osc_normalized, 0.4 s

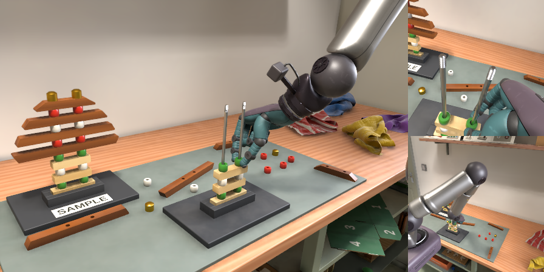R 469 58 122, 6 42 -90, 99 -14 0, 6, tips 15 31 125, 16 58 126, 6 45 63, -10 43 56, -22 42 51. Base. Camera 29 537 394, 71 -62 -33, -64 -77 4

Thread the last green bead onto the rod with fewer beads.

[0.000, -0.010, 0.001, 0.000, 0.000, 0.000, 0.89, -0.008, -0.074, 0.018, -0.012, 0.069, 0.019, 0.000, 0.000, 0.000, 0.000, 0.000, 0.000, 0.000, 0.000, 0.000, 0.000, 0.000, 0.000]
